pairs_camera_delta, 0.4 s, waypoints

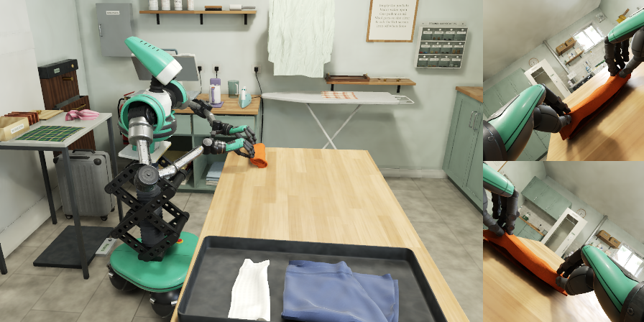R 44 -30 1944, 71 60 36, 68 -72 -14, 2, tips 16 37 124, 21 55 127, 4 53 127, -13 47 122, -28 49 109. L 55 -93 2100, 67 74 -2, -62 58 53, 0, tips 16 -38 125, 22 -54 127, 4 -53 127, -12 -47 122, -28 -49 109. Base. Camera 879, 0 -93 -37

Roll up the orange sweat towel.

R: position x=-3 y=+1 z=+1 grip=-2 thumb thumb_x=+0 thumb_y=+12 thumb_z=-4 index index_x=-1 index_y=-11 index_z=-4 middle middle_x=+1 middle_y=-5 middle_z=-2 ring ring_x=+0 ring_y=+0 ring_z=+0 little little_x=+0 little_y=+0 little_z=+0 | L: position x=-2 y=+2 z=+1 rotation rx=+0.3 ry=-0.5 rz=+1.2 grip=-1 thumb thumb_x=+0 thumb_y=-13 thumb_z=-4 index index_x=-1 index_y=+12 index_z=-4 middle middle_x=+0 middle_y=+6 middle_z=-2 ring ring_x=+0 ring_y=-1 ring_z=+0 little little_x=+0 little_y=-1 little_z=+0 | base forward=+0 left=+0 turn_left=+0.0
